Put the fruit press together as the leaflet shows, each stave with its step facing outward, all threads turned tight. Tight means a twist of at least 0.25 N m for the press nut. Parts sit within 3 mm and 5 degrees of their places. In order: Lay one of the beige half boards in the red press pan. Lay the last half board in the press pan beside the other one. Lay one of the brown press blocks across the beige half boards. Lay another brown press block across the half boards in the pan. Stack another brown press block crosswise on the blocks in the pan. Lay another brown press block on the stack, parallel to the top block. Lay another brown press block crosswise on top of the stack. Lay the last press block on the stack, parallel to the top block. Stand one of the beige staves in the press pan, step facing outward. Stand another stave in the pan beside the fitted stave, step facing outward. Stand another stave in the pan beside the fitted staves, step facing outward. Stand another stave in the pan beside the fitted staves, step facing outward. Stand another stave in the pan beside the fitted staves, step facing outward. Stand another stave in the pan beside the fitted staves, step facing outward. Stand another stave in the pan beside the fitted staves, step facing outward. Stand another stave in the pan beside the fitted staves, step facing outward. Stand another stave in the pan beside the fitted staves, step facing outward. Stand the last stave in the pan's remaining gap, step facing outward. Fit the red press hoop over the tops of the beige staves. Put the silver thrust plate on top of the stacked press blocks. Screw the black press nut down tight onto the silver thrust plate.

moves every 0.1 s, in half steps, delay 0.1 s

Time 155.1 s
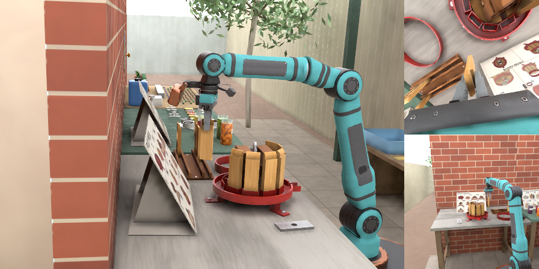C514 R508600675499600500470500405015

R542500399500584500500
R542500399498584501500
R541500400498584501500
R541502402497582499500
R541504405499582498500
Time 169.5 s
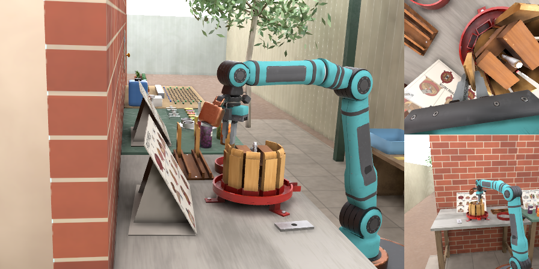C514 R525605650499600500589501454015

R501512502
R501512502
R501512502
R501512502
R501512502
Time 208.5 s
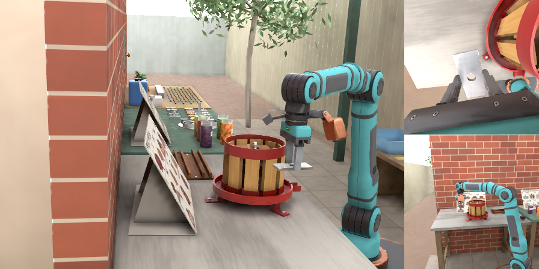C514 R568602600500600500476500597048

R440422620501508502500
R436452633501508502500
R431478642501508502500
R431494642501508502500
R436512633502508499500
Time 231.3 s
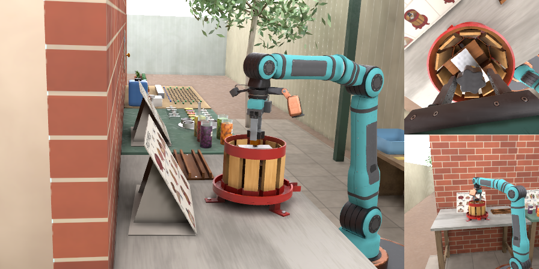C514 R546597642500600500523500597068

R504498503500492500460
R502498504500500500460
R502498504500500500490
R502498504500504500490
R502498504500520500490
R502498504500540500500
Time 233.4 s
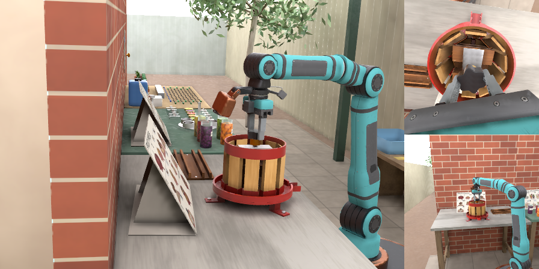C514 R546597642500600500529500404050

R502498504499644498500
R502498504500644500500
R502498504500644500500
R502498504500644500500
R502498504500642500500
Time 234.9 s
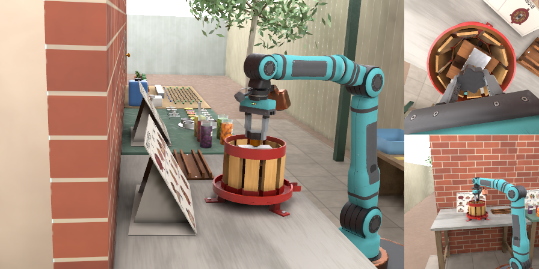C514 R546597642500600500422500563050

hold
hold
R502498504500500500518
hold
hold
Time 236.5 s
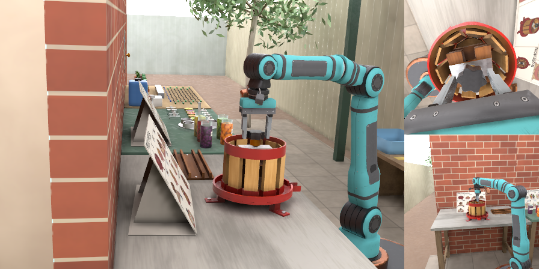C514 R546597642501600500407500463068

R501498502498358501500
R502496504498358501500
R502496504498358501500
R504496503499358503500
R504498503498358501500
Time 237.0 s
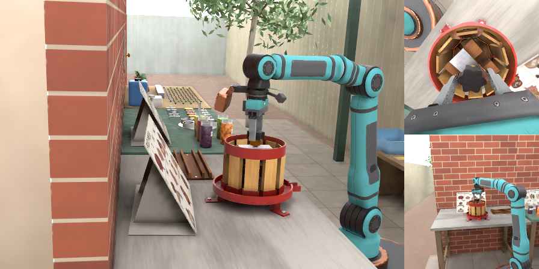C514 R546597642501600500483500401068

R504498503498358501500
R501498502498358501500
R501498502498360501500
R501496502498360501500
R502496504500358500500
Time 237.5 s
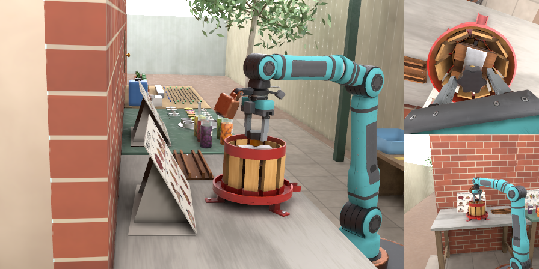C514 R546597642501600500567500426068

R502496504500358500500
R502498504499358498500
R501498502499358498500
R501498502499358498500
R501498502500358500500
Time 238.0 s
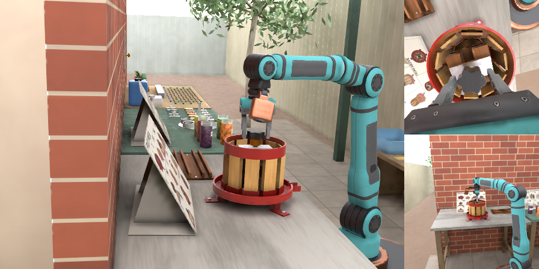C514 R546597642501600501596499528068

R501498502500360500500
R502496504500368500500
R502496504499380498500
R502496504499402498500
R501498502500424500500
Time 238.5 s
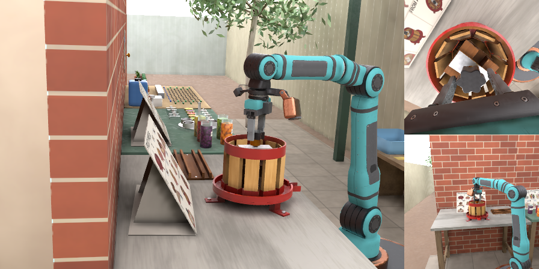C514 R546597642500600500537500593068

R501498502500454500500
R503498501500476500460
R503498501500492500460
R501498502500498500460
R503498505500500500460
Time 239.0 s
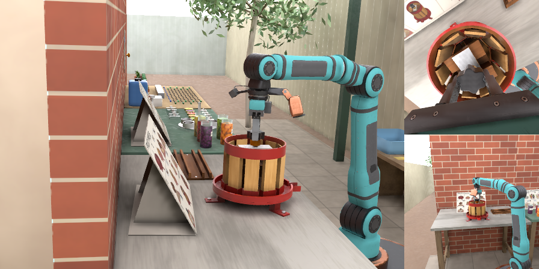C514 R546597642500600500516500599050

R502498504500504500490
R502498504500520500490
R502498504500540500490
R502498504500568500500
R502498504500592500500
R502498504500614500500
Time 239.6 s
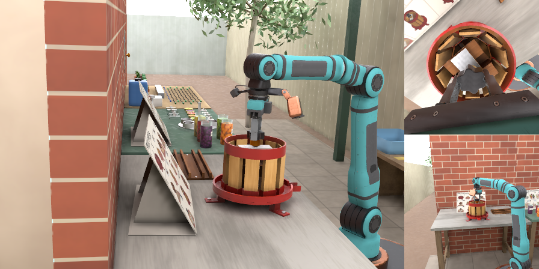C514 R546597642500600500540500592050

R502498504500630500500
R502498504502640499500
R502498504502644499500
R502498504502644499500
R502498504502642499500
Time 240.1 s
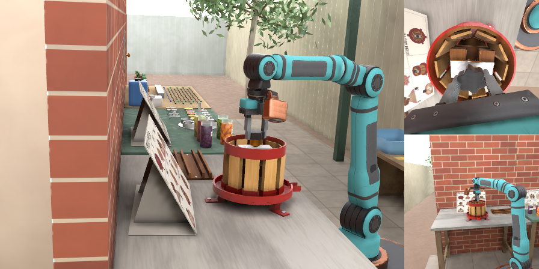C514 R546598642500600500595500533050

R502498504500642500500
R502498504500642500500
R502498504500642500500
R502498504500642500500
R502498504500642500500
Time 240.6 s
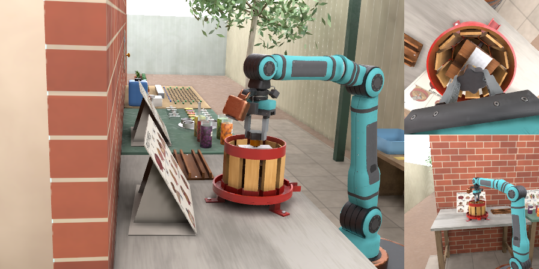C514 R546598642500600500571500429050

R502498504499642498500
R502498504499642498500
R502498504500642500500
R502498504500642500500
R502498504500642500500
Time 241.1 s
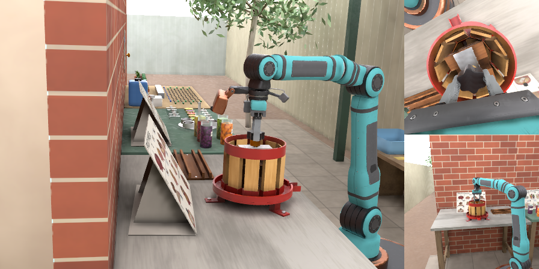C514 R546598642500600500477500403050

R502498504500642500500
R502498504500642500500
R502498504500642500500
R502498504500642500500
R502498504500640500500
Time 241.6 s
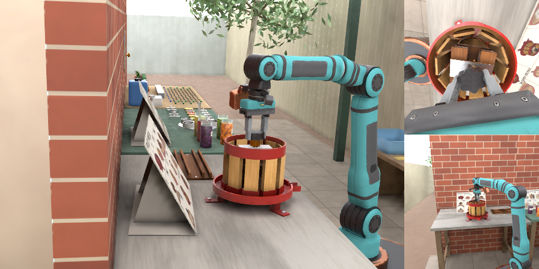C514 R546598642500600500405500468050

R502498504500632500500
R502498504500620500500
R502498504500598500500
R502498504500576500500
R502498504500548500500
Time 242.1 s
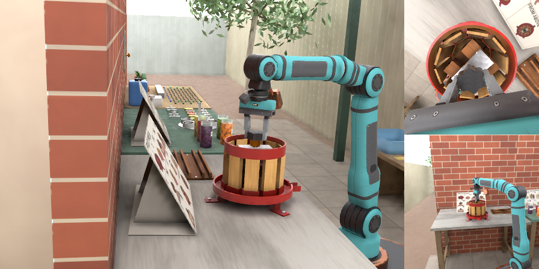C514 R546598642500600500414500551050

hold
hold
hold
hold
R502498504500500500518
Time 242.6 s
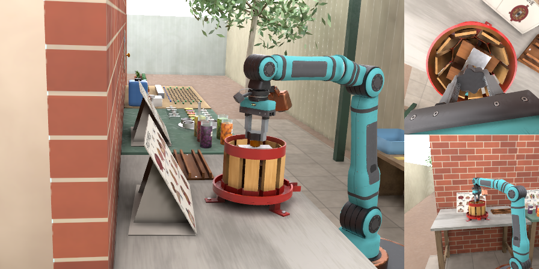C514 R546598642500600500423500564050

hold
hold
hold
R502498504500496500500
R502496504500480500500
R502496504500460500500
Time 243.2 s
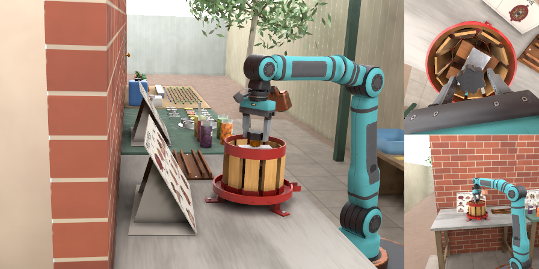C514 R546598642500600500422500562068

R503496501500432500500
R503498501500408500500
R503498501498386501500
R501498502498372501500
R502498504498364501500
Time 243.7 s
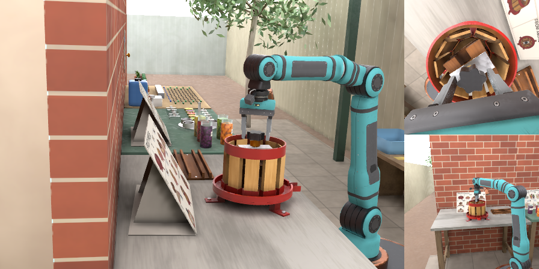C514 R546598642500600500401500511068

R502498504500360500500
R502498504500358500500
R501496502501358502500
R501496502498358501500
R503496501498358501500
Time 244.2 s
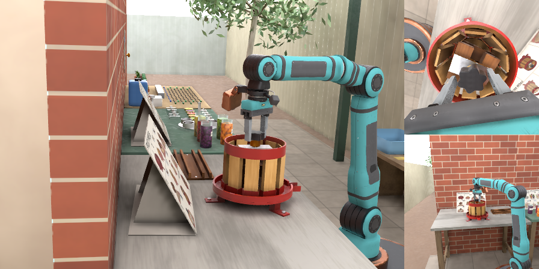C514 R546598642501600500445500416068

R504498503498358501500
R502498504498358501500
R502498504498358501500
R501496502498358501500
R501496502498358501500
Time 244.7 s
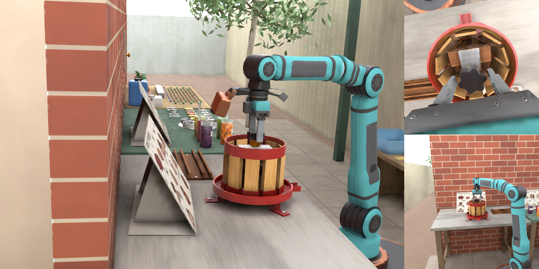C514 R546598642501600500542500409068

R501496502500358500500
R502498504500358500500
R502498504500360500500
R504498503499360498500
R504496503499358498500
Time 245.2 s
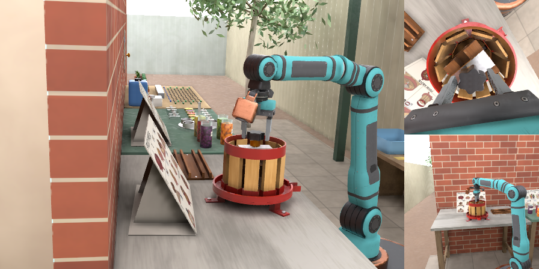C514 R546598642500600501599500488068

R501498502499358498500
R501498502500358500500
R501498502500360500500
R501496502500368500500
R501496502499380498500
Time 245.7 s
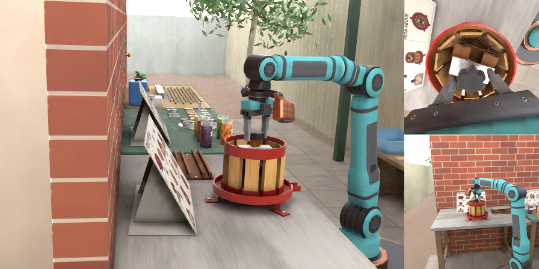C514 R546598642500600501564500577068

R501498502499402498500
R502498504500424500500
R502498504500452500500
R502496504500476500460
R501498502500492500460
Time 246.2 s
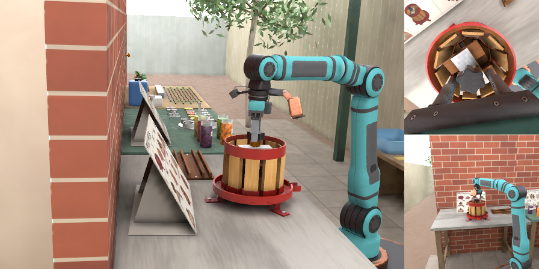C514 R546598642500600500517500599062

R501498502500500500460
R502498504500500500460
R502498504500504500490
R502498504500520500490
R502498504500540500490
R502498504500568500500
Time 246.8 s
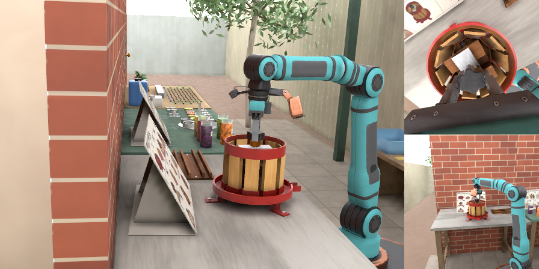C514 R546598642500600500519500598050

R502498504500592500500
R502498504500614500500
R502498504502630499500
R502498504500638500500
R502498504500642500500
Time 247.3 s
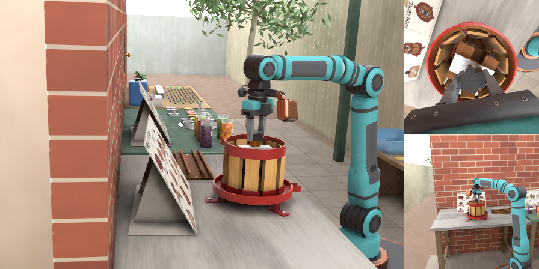C514 R546598642500600500580500560050

R502498504500642500500
R502498504500642500500
R502498504500642500500
R502498504500642500500
R502498504500642500500
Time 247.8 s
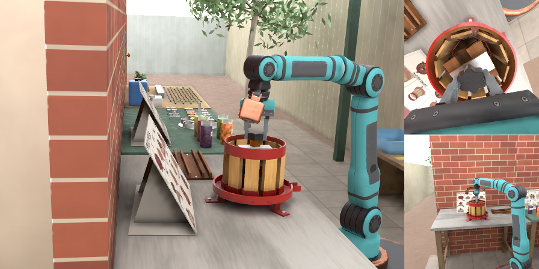C514 R546598642500600500593500463050

R502498504500642500500
R502498504500642500500
R502498504500642500500
R502498504500642500500
R502498504500642500500
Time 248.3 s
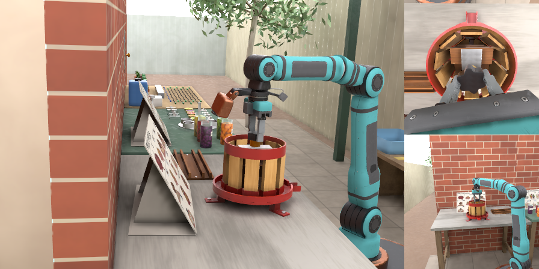C514 R546598642500600500518500402050

R502498504500642500500
R502498504500642500500
R502498504500642500500
R502498504500642500500
R502498504500642500500
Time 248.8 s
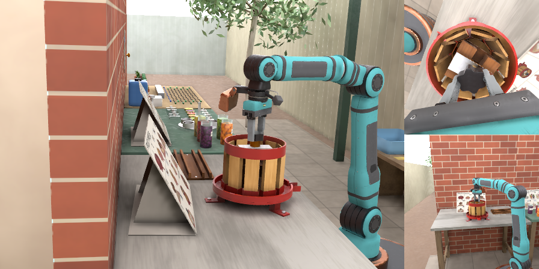C514 R546598642500600500426500433050

R502498504500642500500
R502498504500640500500
R503498505500632500500
R503498505500620500500
R503498505500600500500
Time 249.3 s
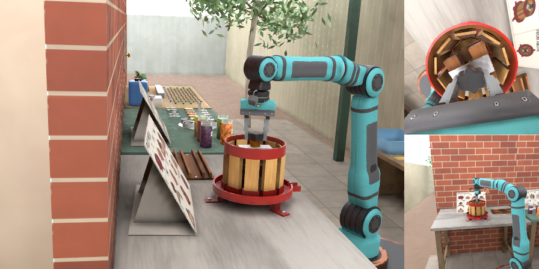C514 R546599642500600500403500525050

R503498505500578500500
R503498505500548500500
hold
hold
hold
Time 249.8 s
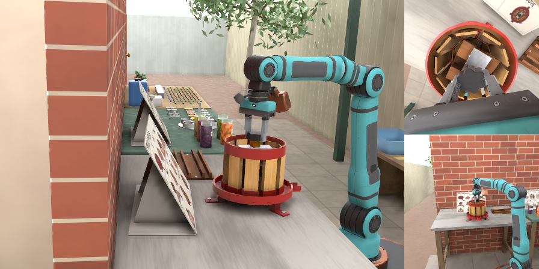C514 R546599642500600500423500563050

hold
R502498504500500500500
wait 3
R502498504500498500518
hold
hold
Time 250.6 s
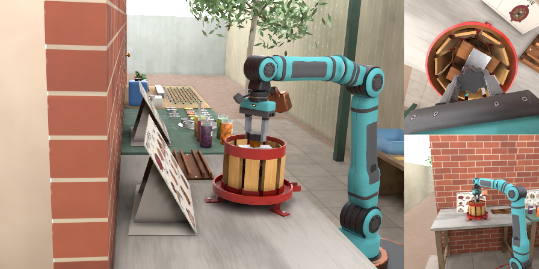C514 R546599642500600500423500564066

hold
hold
R501496502500484500500
R502496504500466500500
R502498504500438500500
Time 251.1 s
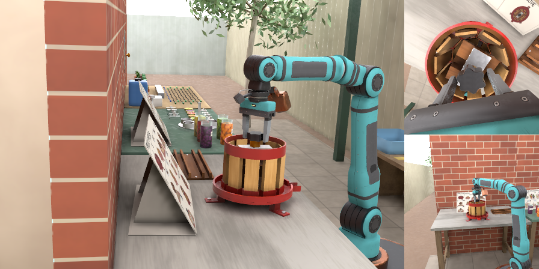C514 R546599642500600500419500558068

R504498503500414500500
R504498503500390500500
R503498501500374500500
R501498502500364500500
R501498502500360500500
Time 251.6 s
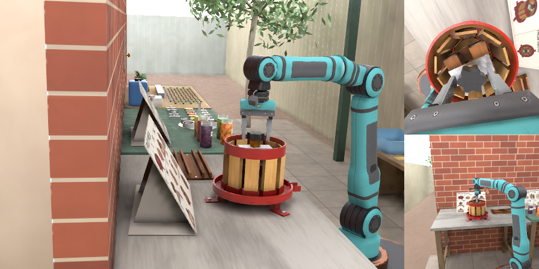C514 R546599642501600500401501486068

R502496504498358501500
R502496504498358501500
R502496504498358501500
R501498502499358503500
R503498501498358501500
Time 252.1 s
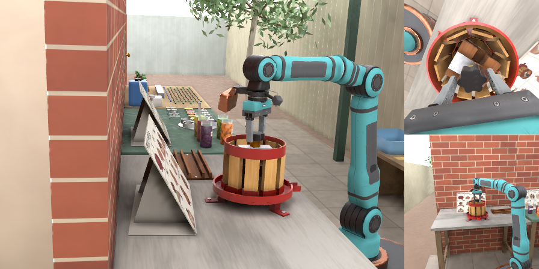C514 R546599642501600500450500413068

R504498503498358501500
R504496503498358501500
R502496504498358501500
R502496504498358501500
R501498502500358500500
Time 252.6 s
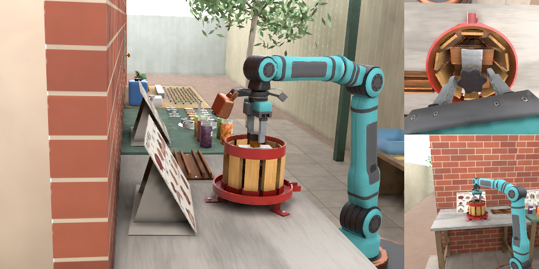C514 R546599642501600500557500418068

R501498502500358500500
R501498502500358500500
R502498504499360498500
R502496504499360498500
R502498504499358498500
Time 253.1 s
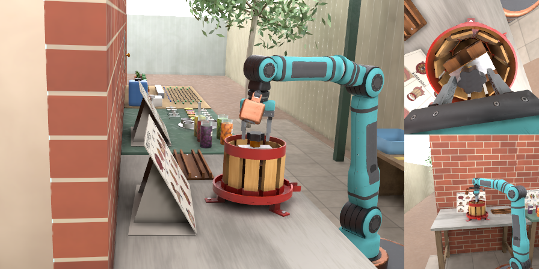C514 R546599642500600501600500494068

R501498502500358500500
R501498502500358500500
R501496502500366500500
R501496502499376498500
R501496502499398498500
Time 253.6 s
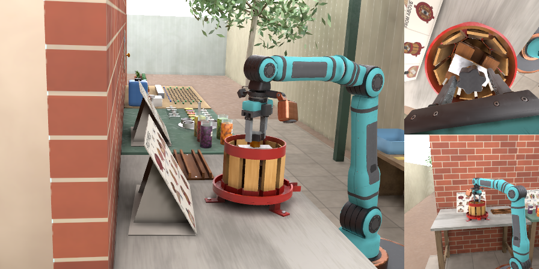C514 R546599642500600501552500585068

R502498504499420498500
R504498503500448500500
R504498503500472500460
R503498501500490500460
R501498502500498500460
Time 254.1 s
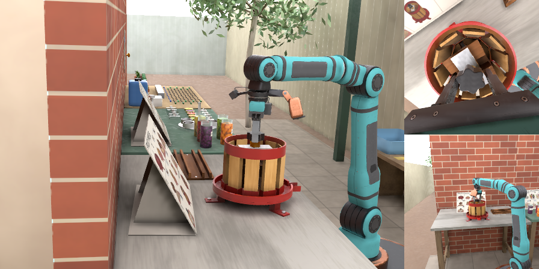C514 R546599642500600500517500599051

R502498504500500500490
R502498504500502500490
R502498504500514500490
R502498504500532500500
R502498504500556500500
R502498504500578500500
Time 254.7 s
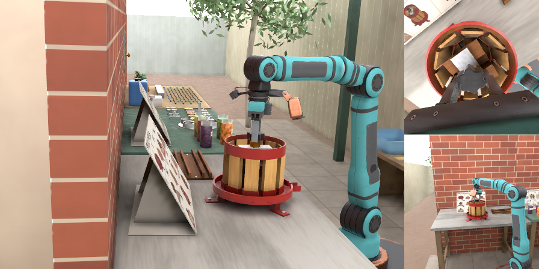C514 R546599642500600500530500595050

R502498504500598500500
R502498504500616500500
R503498505500626500500
R503498505500630500500
R503498505502632499500
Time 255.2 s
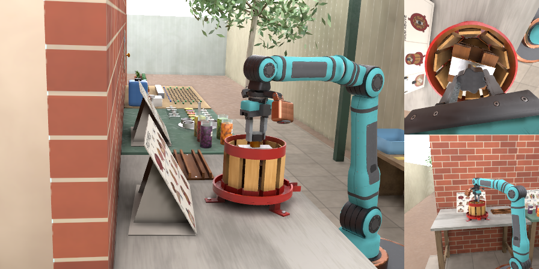C514 R546599642500600500584500554050

R503498505502632499500
R503498505502634499500
R503498505500634500500
R503498505500634500500
R503498505500632500500
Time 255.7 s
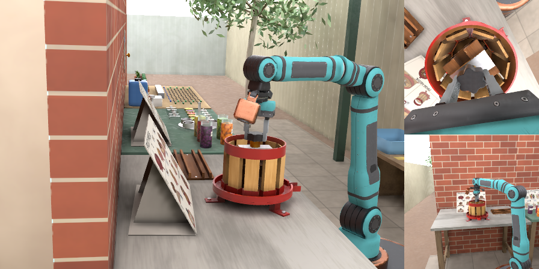C514 R546599642500600500589500454050

R503498505500624500500
R503498505500612500500
R503498505500594500500
R503498505500578500500
R503498505500568500500
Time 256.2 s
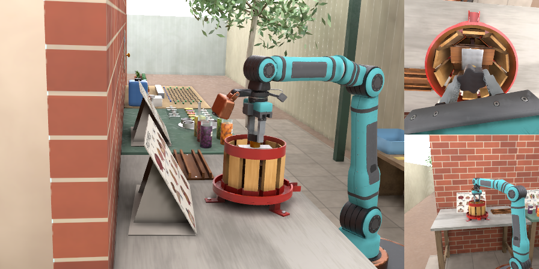C514 R546599642500600500533500406050

R504498505499562498500
R504498505499560498500
R504498505499560498500
R504498505499560498500
R504498505499560498500
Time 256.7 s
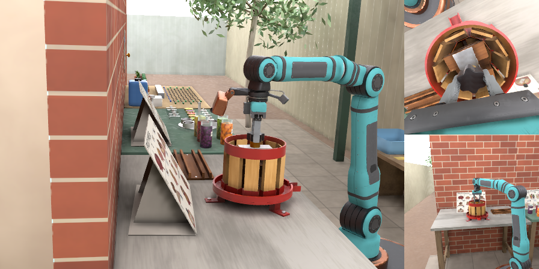C514 R546599642500600500490500401050

R504498505499560498500
R504498505499560498500
R504498503499560498500
R504498503500560500500
R504498503500560500500
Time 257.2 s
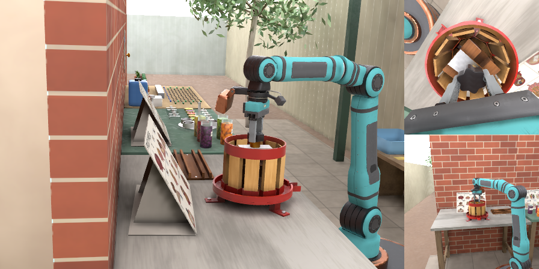C514 R546599642500600500450500414050

R502498504500560500500
R502498504500560500500
R502498504500560500500
R502498504500560500500
R504498503500560500500
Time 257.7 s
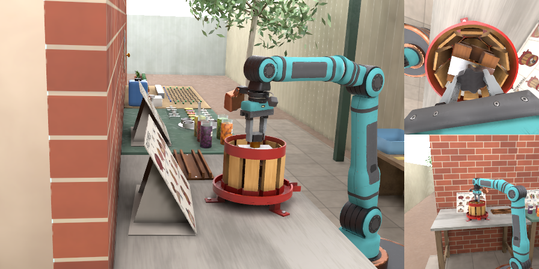C514 R546599642500600500421500438050

R504498503500562500500
R504498503500562500500
R502498504500552500500
R501498502500496500500
hold
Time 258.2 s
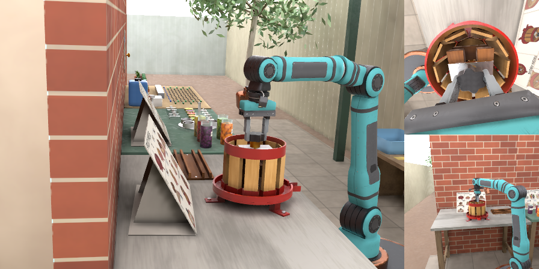C514 R546599642500600500404500470050

hold
hold
hold
R502498504500504500500
R502498504500512500500
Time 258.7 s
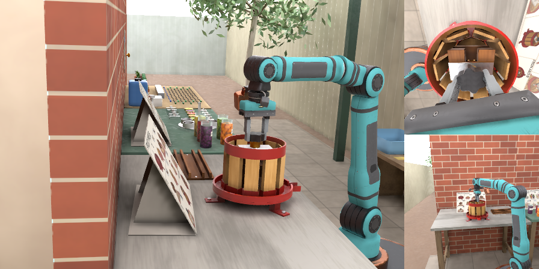C514 R546599642500600500407500464050

hold
R501498502500512500500
hold
hold
hold
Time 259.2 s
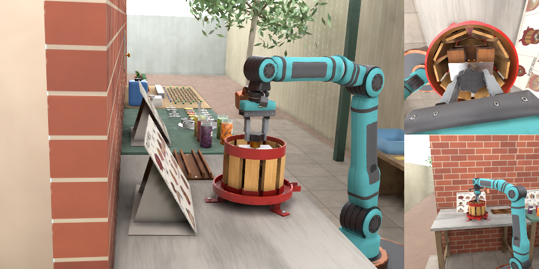C514 R546599642500600500406500467050

R501498502500500500500
hold
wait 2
R501498502500500500530
hold
hold
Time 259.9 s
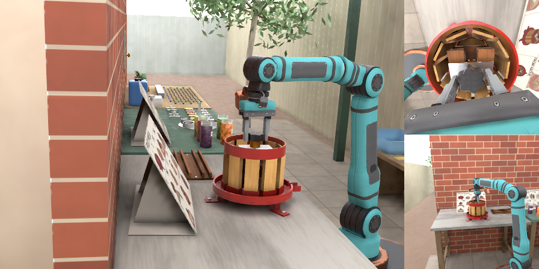C514 R546599642500600500406500467080

hold
R504496503
R504488503498502501500
R502476504498504501500
R502450504
R502426504
